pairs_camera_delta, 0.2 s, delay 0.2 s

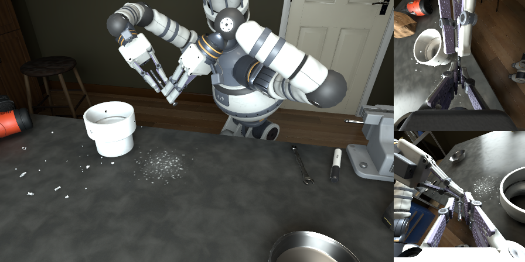R -105 -138 768, 56 78 -29, -82 58 -4, 20. L -67 -101 747, -61 62 49, 56 -10 82, 5. Camera 460, 0 -84 -54

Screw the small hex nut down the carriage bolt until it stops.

R: position x=-1 y=+1 z=+1 rotation rx=-32.2 ry=-44.8 rz=+16.5 | L: position x=+0 y=+0 z=+0 grip=-5
